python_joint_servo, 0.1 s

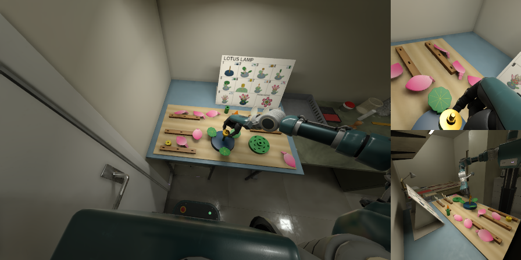R joints 76 61 -104 107 89 -25 13, 481 -117 119, -19 31 -93, 83 55 1, 16, tips 15 27 124, 15 69 125, 7 45 62, -10 43 56, -22 42 51. Torso joints 797. Base. Head 7 58. Camera 122 3 684, 53 6 -85, 11 -99 0
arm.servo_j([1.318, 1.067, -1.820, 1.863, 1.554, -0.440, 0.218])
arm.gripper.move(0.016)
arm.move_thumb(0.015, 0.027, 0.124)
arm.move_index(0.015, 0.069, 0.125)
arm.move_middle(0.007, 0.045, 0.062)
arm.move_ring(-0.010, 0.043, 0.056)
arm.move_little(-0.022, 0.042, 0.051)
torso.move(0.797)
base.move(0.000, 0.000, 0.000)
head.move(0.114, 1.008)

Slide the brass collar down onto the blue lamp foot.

arm.servo_j([1.253, 1.035, -1.826, 1.806, 1.553, -0.387, 0.177])
arm.gripper.move(0.000)
arm.move_thumb(0.017, 0.045, 0.119)
arm.move_index(0.018, 0.050, 0.120)
arm.move_middle(0.007, 0.044, 0.063)
arm.move_little(-0.021, 0.041, 0.052)
